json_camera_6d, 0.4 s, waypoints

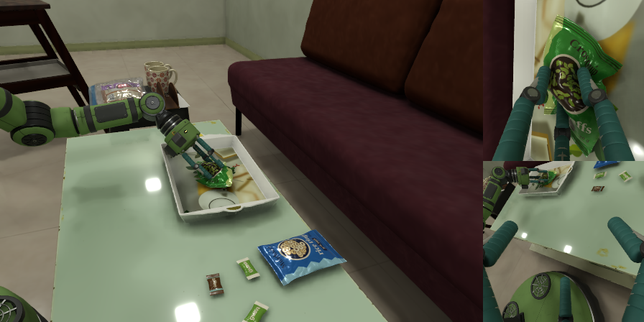R -279 147 333, 43 -8 90, 88 27 -39, 102. L -73 21 938, 70 71 7, -63 66 -42, 36. Camera 515, 3 -87 -49
{"right": {"position": [-0.279, 0.147, 0.333], "rotation": [0.211, -0.960, -0.183, 0.879, 0.268, -0.395], "gripper": 0.102}, "left": {"position": [-0.073, 0.021, 0.938], "rotation": [0.340, -0.252, -0.906, -0.628, 0.656, -0.418], "gripper": 0.036}}

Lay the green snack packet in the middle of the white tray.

{"right": {"position": [-0.278, 0.146, 0.333], "rotation": [0.211, -0.960, -0.183, 0.879, 0.268, -0.395], "gripper": 0.102}, "left": {"position": [-0.069, 0.018, 0.935], "rotation": [0.342, -0.251, -0.906, -0.629, 0.655, -0.419], "gripper": 0.068}}
